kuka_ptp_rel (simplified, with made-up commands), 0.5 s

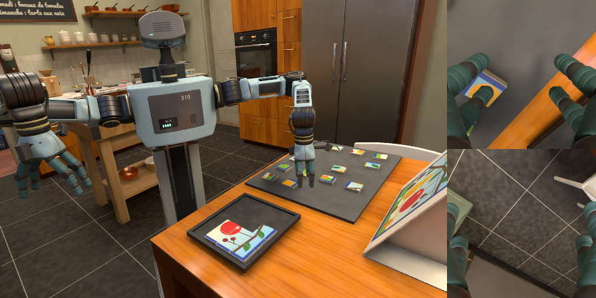R joints 125 68 -109 98 -75 102 144, 451 -361 261, -1 0 -100, 43 91 0, 112, tips 19 -66 131, 19 66 131, -19 66 131, -19 -66 131. L joints 109 80 -120 116 -95 76 6, 413 354 72, 5 1 -100, 86 -51 3, 59, tips 19 38 131, 19 -38 131, -19 -38 131, -19 37 131. Torso joints 638. Base. Camera 1089 -172 526, -88 31 -36, 36 93 -9

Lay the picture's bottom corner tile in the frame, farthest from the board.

R: PTP_REL {A1 -0.05, A2 -0.07, A3 -0.01, A4 -0.12, A5 0.00, A6 -0.03, A7 -0.06}
L: PTP_REL {A1 -2.82, A2 8.08, A3 2.98, A4 -10.28, A5 1.40, A6 1.65, A7 25.35}
L: GRIP(59.8)
